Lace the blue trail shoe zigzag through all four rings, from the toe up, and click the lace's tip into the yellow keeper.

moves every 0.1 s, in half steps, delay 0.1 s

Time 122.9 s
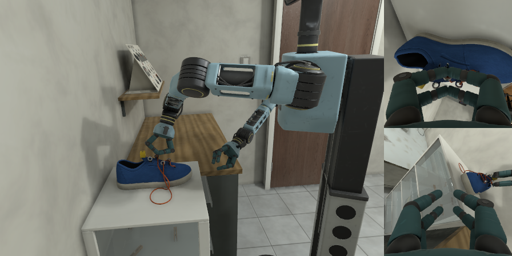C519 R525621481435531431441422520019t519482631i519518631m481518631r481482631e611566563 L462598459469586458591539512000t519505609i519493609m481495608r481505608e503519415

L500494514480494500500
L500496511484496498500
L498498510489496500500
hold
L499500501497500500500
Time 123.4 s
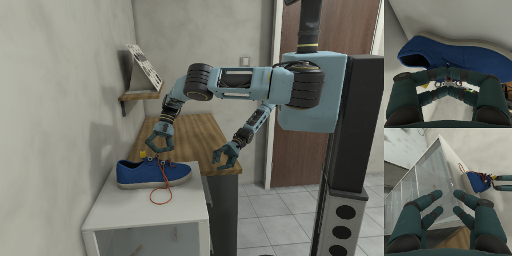C519 R525622481435531431441422521019t519482631i519518631m481518631r481482631e611566563 L461598462472580447591539511000t519505609i519493609m481495608r481505608e507524426

hold
hold
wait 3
L500498500
L500496503
L498496507
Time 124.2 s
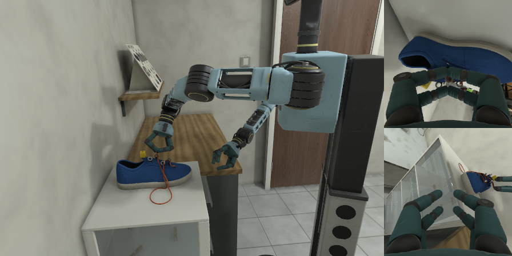C519 R525622481435531431441422520019t519482631i519518631m481518631r481482631e611566563 L461598462472580447592539510000t519505609i519493609m481495608r481505608e508525428

L498496507
L498494510
L500492514
L505492517501502499500
L512496521503506497500
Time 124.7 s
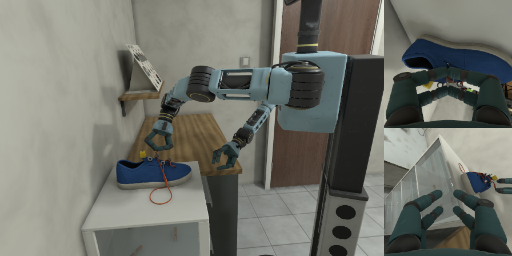C519 R525622481435531431441422521019t519482631i519518631m481518631r481482631e611566563 L460597465472580447592539510000t519505609i519493609m481495608r481505608e509526430

L529504530506512492500
L544512538510520487500
L564518549513526482500
L574522557515532478500
L582526563515536475500
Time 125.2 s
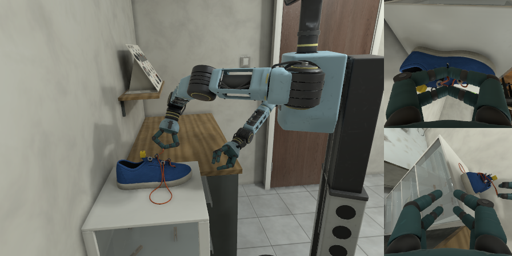C519 R525622481435531431441422521019t519482631i519518631m481518631r481482631e611566563 L468599473473585455595531501000t519505609i519493609m481495608r481505608e510525431

L584528564516536473500
L581528561518534475500
L575530553518534475500
L564538535516534476500
L556546518516534476500
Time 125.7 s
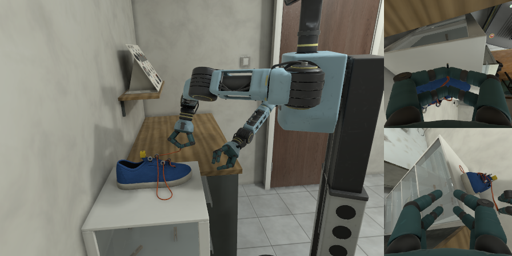C519 R525622481435531431441422521019t519482631i519518631m481518631r481482631e611566563 L484605487479593471597515479000t519505609i519493609m481495608r481505608e510526432

L549554502518534475500
L545560495518534475500
L536558488515530478500
L523552484510524482500
L502542479
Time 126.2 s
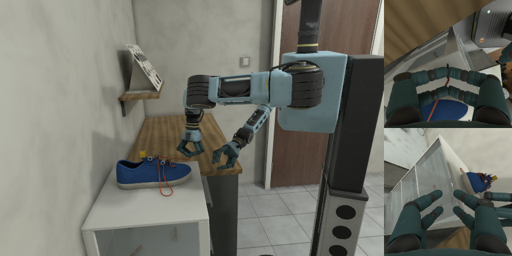C519 R525622481435531431441422520019t519482631i519518631m481518631r481482631e611566563 L494617488490598485590503457000t519505609i519493609m481495608r481505608e508531427

L486534474503506494500
L479522476503502497500
L481514480
hold
hold
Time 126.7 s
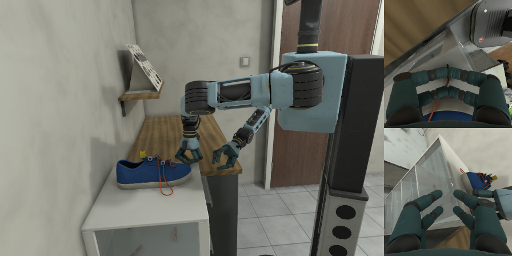C519 R525622481435531431441422520019t519482631i519518631m481518631r481482631e611566563 L491623484494599488588500453000t519505609i519493609m481495608r481505608e506535423

L499500496
L500500497
hold
hold
Lt500497498i500506496m500505497r500495497
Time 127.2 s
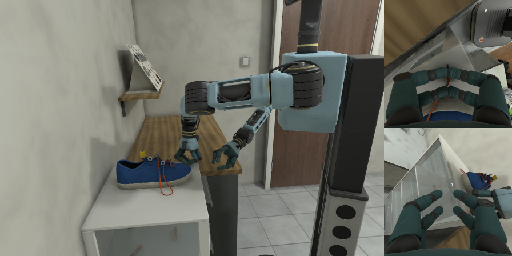C519 R525622481435531431441422521019t519482631i519518631m481518631r481482631e611566563 L491624484493599488588500453000t519505609i519493609m481495608r481505608e506535422

Lt500501500i500500501m500500501r500500501
Lt500508500i500493500m500492500r500508500
Lm500492500r500508500
Lt500506500
hold
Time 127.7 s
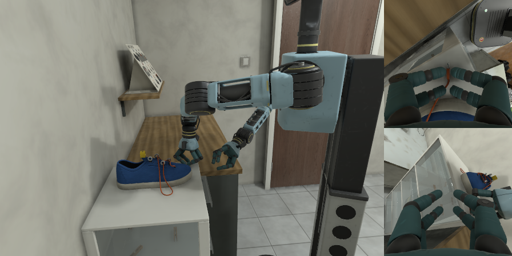C519 R525622481435531431441422521019t519482631i519518631m481518631r481482631e611566563 L491624484493599488588500453008t519512609i519488609m481488609r481512609e506535422

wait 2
L500498494501500499500
L496498487506500497500
L492498480510500496500
L489498474510500496500
L489500474507500496500
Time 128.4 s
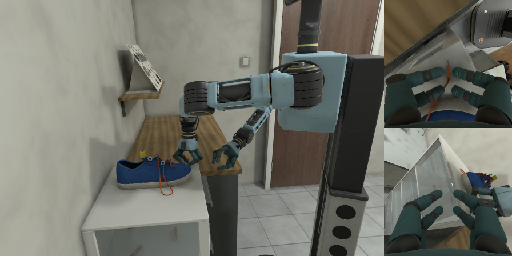C519 R525622481435531431441422521019t519482631i519518631m481518631r481482631e611566563 L490624482495599490588500453011t519514609i519487609m481486609r481514609e505535420

L492502480
L495502486
L497502491501500499500
hold
hold
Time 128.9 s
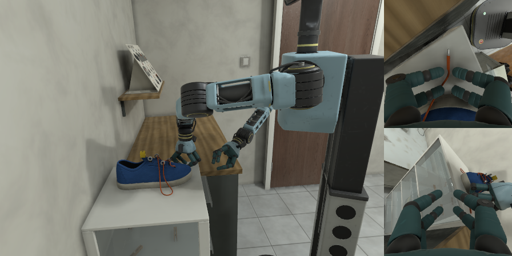C519 R525622481435531431441422520019t519482631i519518631m481518631r481482631e611566563 L488624479497600493588500453011t519514609i519487609m481486609r481514609e504535415

hold
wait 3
L503500497t500495500i500505500m500505500r500495500
L504502496
Lt500495500i500505500m500505500r500495500
L502502496t500495500i500505500m500505500r500495500
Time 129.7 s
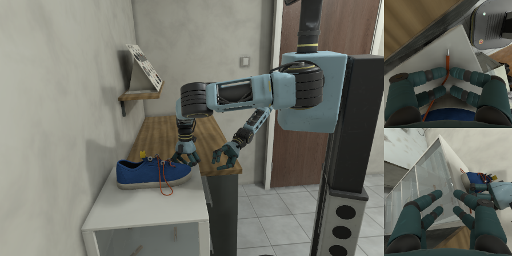C519 R525622481435531431441422520019t519482631i519518631m481518631r481482631e611566563 L489624479497600494588500453003t519510609i519490609m481490609r481510609e504535415

Lt500495500i500505500m500505500r500495500
Lt500495500i500505500m500505500r500495500
Lt500500499i500501500m500501500r500499500
Lt500498497i500504496m500504496r500496496
Lt500496497i500506495m500506495r500494495
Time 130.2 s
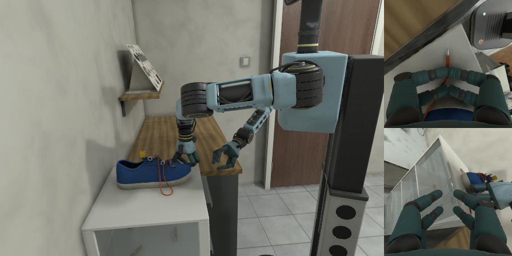C519 R525621481435531431441422520019t519482631i519518631m481518631r481482631e611566563 L489624478497600494588500453000t519506609i519494610m481493610r481507610e504535414

L503498497t500496498i500505497m500505496r500495496
Li500505497r500495497
Li500506496m500505496r500494496
L500496497t500495497i500507496m500506496
Li500508495m500507496r500493496
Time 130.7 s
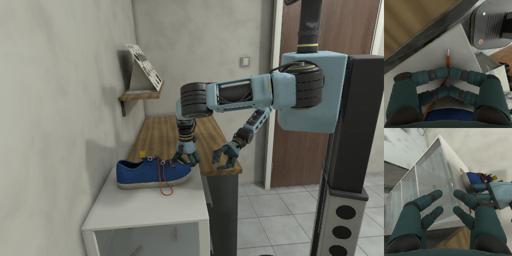C519 R525622481435531431441422521019t519482631i519518631m481518631r481482631e611566563 L489624478497600494588500453000t519506609i519494609m481494609r481506609e504535414

L501496499m500507495r500493495
Lt500494496i500509494m500508495
Li500509493m500508494r500492494
L501498499501500501500t500494495i500510492m500509493r500491493
Lt500493495
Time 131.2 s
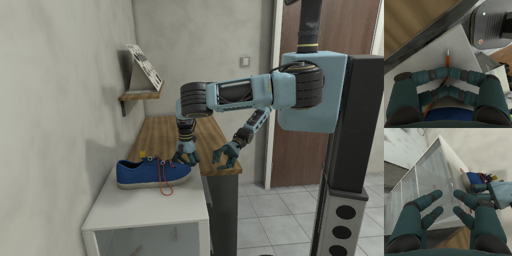C519 R525622481435531431441422520019t519482631i519518631m481518631r481482631e611566563 L489624478497600494588500453000t519505609i519494610m481495609r481506609e503535414

Li500511491m500510492r500490492
Lt500493494i500512491
L501492499i500512490
L503480500
L503462509501496499500e499476501
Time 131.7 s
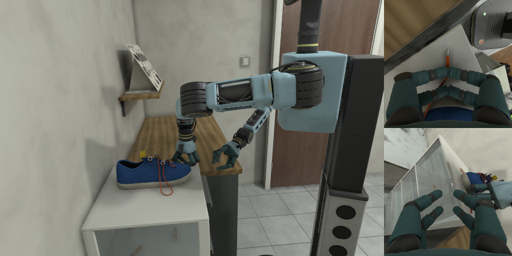C519 R525622481435531431441422520019t519482631i519518631m481518631r481482631e611566563 L489623479496600494588501453000t519505609i519494610m481495609r481505609e503534414

L502446517504488499500
L499430531511474497500
L499418545520460495500
L496404559526446492500
L494392566530436491500
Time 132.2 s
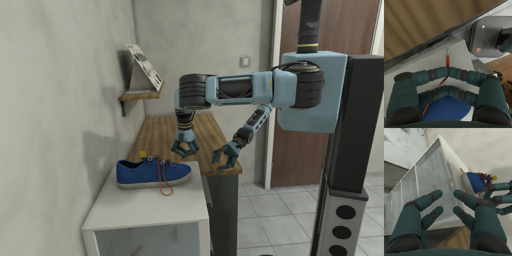C519 R525622481435531431441422521019t519482631i519518631m481518631r481482631e611566563 L489611485499600501595502468000t519505609i519494610m481495609r481505609e503529414

L494384572534430489500
L496382576536428488500
L494382578536426488500
L494380578536426488500
L496380576534426489500
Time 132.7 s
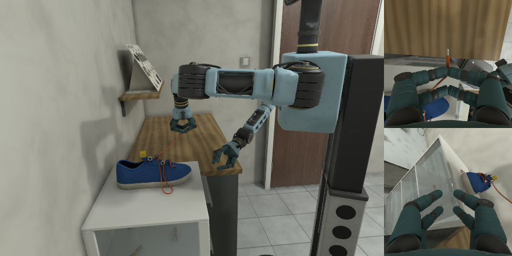C519 R525622481435531431441422520019t519482631i519518631m481518631r481482631e611566563 L487587501499597525598496519000t519505609i519494610m481495609r481505609e503521413

L497380578536426491500
L497380578536426491500e516446526
L497380578537426489500
L497384575537428489500
L498388574534430489500
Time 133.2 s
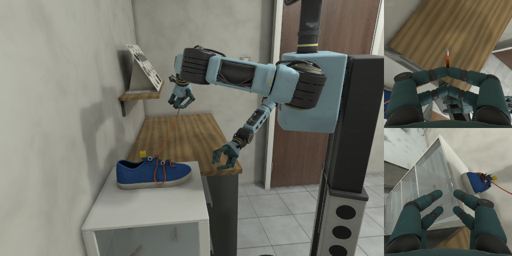C519 R525622481435531431441422521019t519482631i519518631m481518631r481482631e611566563 L485561519487589545574479563000t519505609i519494610m481495609r481505609e505511418

L499396568533434491500
L499406562528440492500
L497418552526450495500
L499432542523458495500
L497452525519462493500
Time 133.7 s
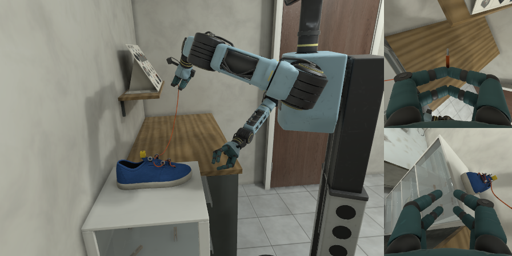C519 R525622481435531431441422521019t519482631i519518631m481518631r481482631e611566563 L484541533471580553540460583000t519505609i519494610m481495609r481505609e512502427

L493474501517464492500
L484500474517460489500
L476520449519454488500
L468536429522444482500
L464546416524436479500
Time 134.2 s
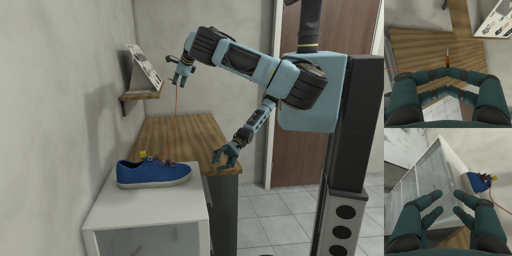C519 R525622481435531431441422521019t519482631i519518631m481518631r481482631e611566563 L481539530460575553511447584000t519505609i519494610m481495609r481505609e513499426

L461550407526430475500
L460552406527428474500
L458552404527426474500
L458554404527426474500e486504450
L458552402527426474500
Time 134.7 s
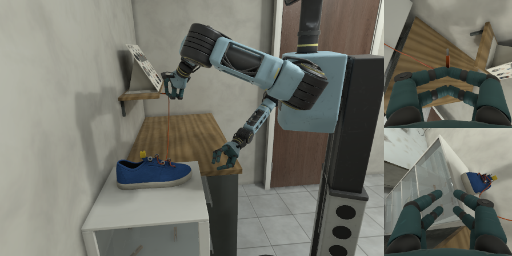C519 R525622481435531431441422520019t519482631i519518631m481518631r481482631e611566563 L472550512448573544462434565000t519505609i519494610m481495609r481505609e508498413

L458550396527426474500
L461548387526428475500
L464544379525432476500
L467540379522440479500
L471536383520446481500e496516426
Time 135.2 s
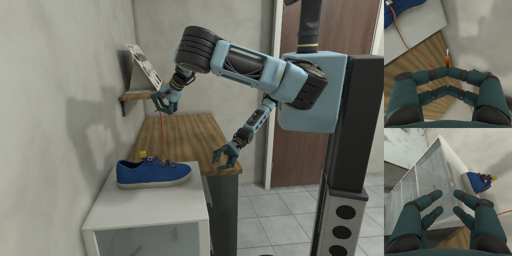C519 R525622481435531431441422520019t519482631i519518631m481518631r481482631e611566563 L463560489442576530427436522000t519505609i519494610m481495609r481505609e505501400

L477534398514456483500e500514436
L483534416512464486500e501514446
L489544436507474490500e498520463
L495564455506482494500e495528477
L502580470503490497500e492534491
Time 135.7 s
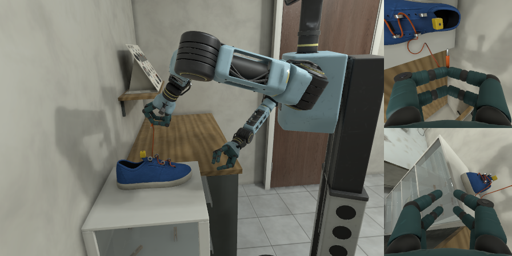C519 R525621481435531431441422520019t519482631i519518631m481518631r481482631e611566563 L458568470443579522418443494000t519505609i519494610m481495609r481505609e505504386

L506586480e490536501
L509580486
L510570487
L509554489
L507540490
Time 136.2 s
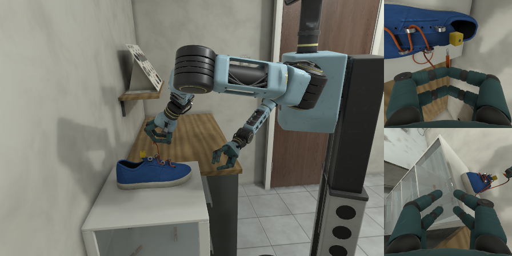C519 R525622481435531431441422520019t519482631i519518631m481518631r481482631e611566563 L459585466443579521418444491000t519505609i519494610m481495609r481505609e503511385

L506526494
L504512496
hold
hold
hold
hold
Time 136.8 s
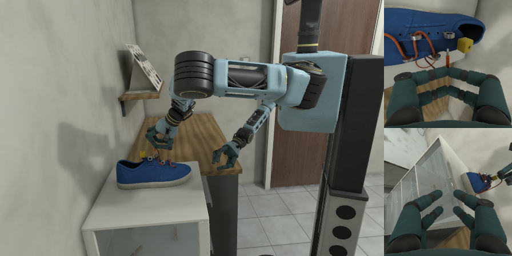C519 R525622481435531431441422520019t519482631i519518631m481518631r481482631e611566563 L460590465443579521418444491000t519505609i519494610m481495609r481505609e503514385

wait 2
L494506497501502499500
L487514493503502500500
L483520488503502500500
L483522488503502500500
L488518484
L493514481
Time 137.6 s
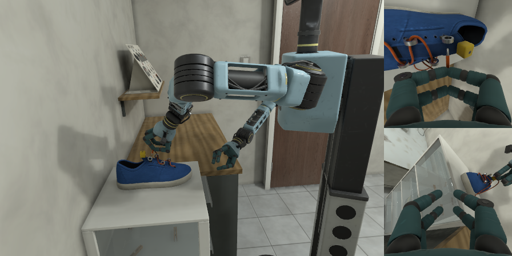C519 R525622481435531431441422520019t519482631i519518631m481518631r481482631e611566563 L457592464444579523418444491000t519505609i519494610m481495609r481505609e503516384

L498508477e503500486
L500504477e503496489
L502502476
L502502476
L502504476
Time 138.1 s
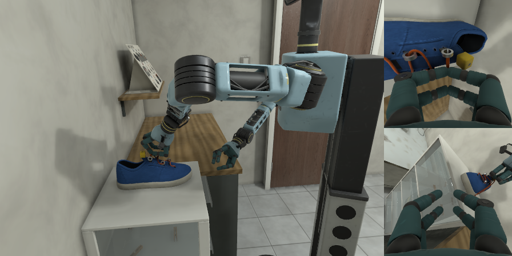C519 R525621481435531431441422520019t519482631i519518631m481518631r481482631e611566563 L456595460444579524418444491000t519505609i519494610m481495609r481505609e503516381

L500502480
L502502487
hold
L503500497
hold
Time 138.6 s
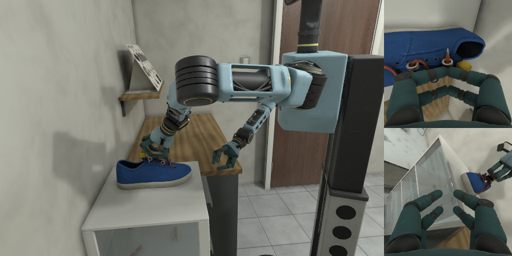C519 R525622481435531431441422520019t519482631i519518631m481518631r481482631e611566563 L456595457444579524418444491000t519505609i519494610m481495609r481505609e504516378

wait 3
Lt500496497i500507495m500505496r500495496
Lt500501500i500501499m500499500r500500501
Lt500508500i500492499m500491500r500508500
Lt500508500m500492500r500508500
hold
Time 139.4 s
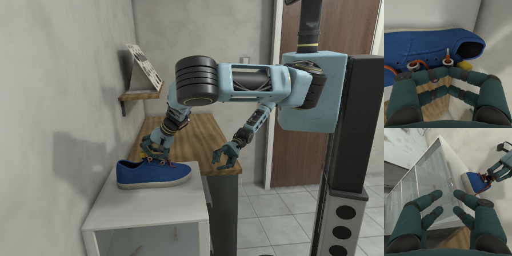C519 R525622481435531431441422520019t519482631i519518631m481518631r481482631e611566563 L456595457444579523418444491000t519508609i519492609m481492609r481507610e504517378

Li500497500
hold
hold
L504496496501502499500
L507492490504504499500
L510492479509508497500
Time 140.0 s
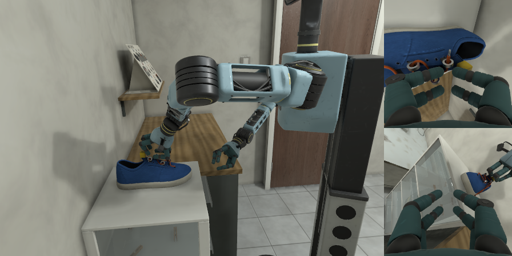C519 R525622481435531431441422520019t519482631i519518631m481518631r481482631e611566563 L456595456444579524417444491011t519514609i519486609m481486609r481514609e504516377

L508498468513512496500e521518438
L502504465514512495500e523524440
L496510473511510495500e516522457
L495512486507508496500
hold
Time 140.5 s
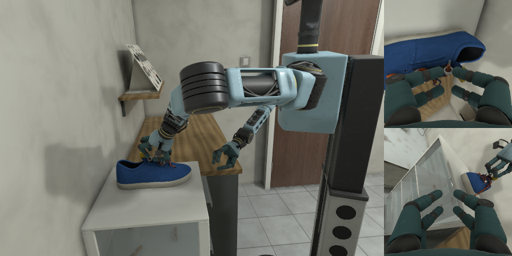C519 R525621481435531431441422520019t519482631i519518631m481518631r481482631e611566563 L457595451448579533415447493011t519514609i519486609m481486609r481514609e508519367

hold
L503500500
hold
hold
hold
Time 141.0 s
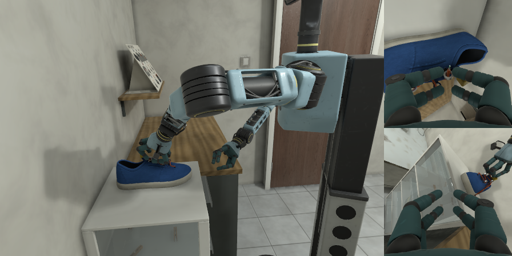C519 R525621481435531431441422520019t519482631i519518631m481518631r481482631e611566563 L457596451450579536415448494011t519514609i519486609m481486609r481514609e508520366

hold
L501496501494498500500t500495500i500505500m500505500r500495500
L500496503489496500500
Lt500495500i500505500m500505500r500495500
L501496501493498498500t500495500i500505500m500505500r500495500
L503498500497500500500t500495500i500505500m500505500r500495500
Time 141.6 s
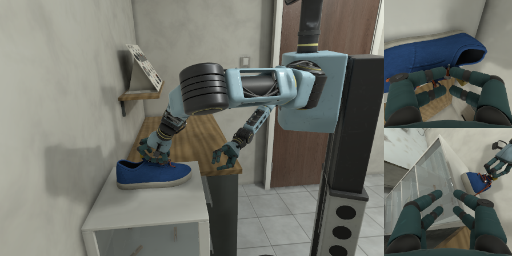C519 R525621481435531431441422520019t519482631i519518631m481518631r481482631e611566563 L456596451450580531415448495002t519509609i519490609m481490609r481510609e507519368

Lt500499499i500501499m500501499r500499499
Lt500497498i500505497m500505497r500495497
L501498499
Lt500494496i500509494m500509494r500491494
Lt500493495i500511492m500511492r500489492
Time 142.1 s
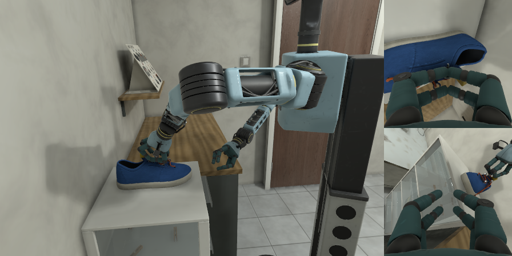C519 R525621481435531431441422520019t519482631i519518631m481518631r481482631e611566563 L456596451450581530414448496000t519506609i519493609m481494609r481506609e507519369

hold
Lr500490492
hold
hold
L504498493503500500500
L506496486506502500500
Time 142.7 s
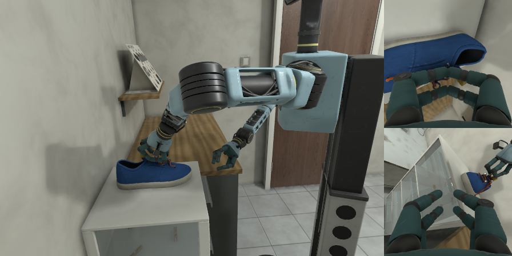C519 R525622481435531431441422520019t519482631i519518631m481518631r481482631e611566563 L456596451450581530414448495000t519505609i519494609m481495608r481505609e507519369

L506496480511502500500
L505494479516504502500
L505496479518504502500
L505496482518504502500
L502498484516504502500
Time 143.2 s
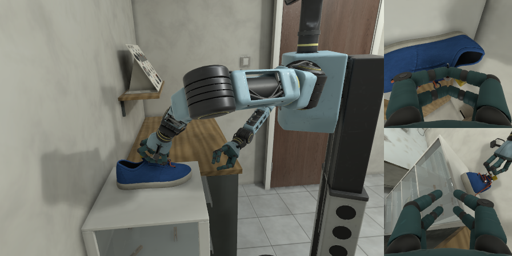C519 R525621481435531431441422520019t519482631i519518631m481518631r481482631e611566563 L457595448450578538415448493000t519505609i519494609m481495608r481505609e510520362

L502500487511502500500
hold
L502500496
hold
hold
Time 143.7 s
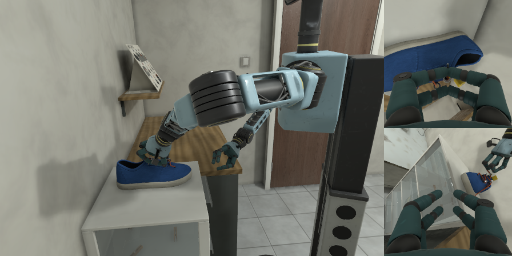C519 R525622481435531431441422520019t519482631i519518631m481518631r481482631e611566563 L457595446450575544415449490000t519505609i519494609m481495608r481505609e513522358

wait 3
L502498496
L503496492
L503496489
L503498489e509510486
L505496485
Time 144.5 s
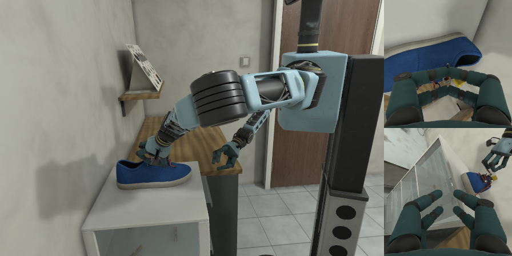C519 R525622481435531431441422520019t519482631i519518631m481518631r481482631e611566563 L457595444450575544415449490000t519505609i519494609m481495608r481505609e514522357

L506494480
L506490472496498496500
L506488463489494488500
L507488452482488478500
L507486441477484473500
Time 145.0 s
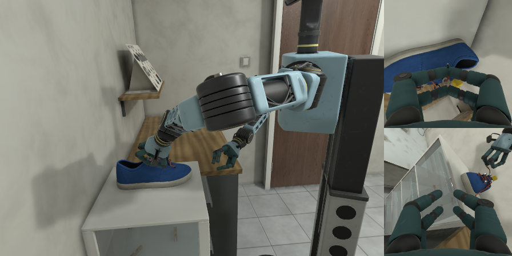C519 R525621481435531431441422520019t519482631i519518631m481518631r481482631e611566563 L458594439452578541413452490000t519505609i519494609m481495608r481505609e516523353

L511482428474484470500
L519476418472484468500
L529464403472484468500
L538452386474484470500
L547440369474484470500
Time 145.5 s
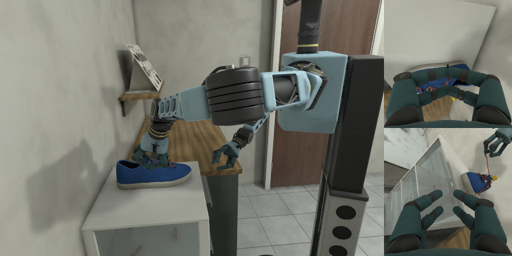C519 R525622481435531431441422520019t519482631i519518631m481518631r481482631e611566563 L461589422467592520406469487000t519505609i519494609m481495608r481505609e520520350

L553434358472484468500
L554434357472484468500
L554434360472484468500
L549440370474486473500
L545444379475486474500
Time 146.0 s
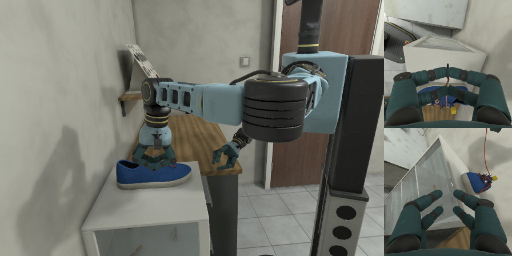C519 R525621481435531431441422520019t519482631i519518631m481518631r481482631e611566563 L472576393486599501403486480000t519505609i519494609m481495608r481505609e533522339

L539452396478488477500
L534458409481488480500
L528466426485490484500
L523472440488492487500
L516480457490496490500
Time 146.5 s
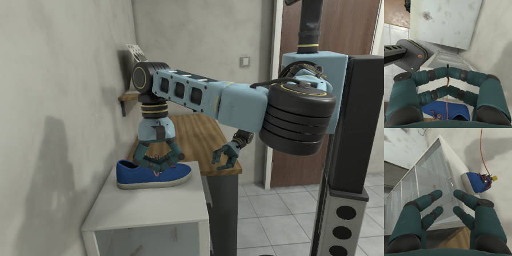C519 R525621481435531431441422520019t519482631i519518631m481518631r481482631e611566563 L479567372500599488404497473000t519505609i519494609m481495608r481505609e540525335

L512484472492498494500
L507490485494498497500
hold
hold
hold
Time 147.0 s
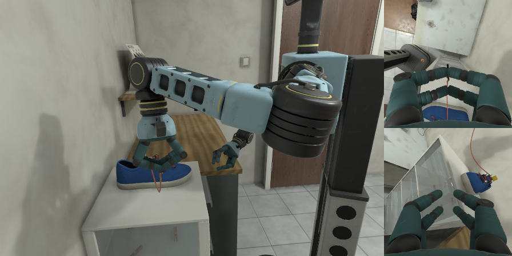C519 R525621481435531431441422520019t519482631i519518631m481518631r481482631e611566563 L481565367504599484404500472000t519505609i519494609m481495608r481505609e541526334

hold
hold
hold
L504498502
hold
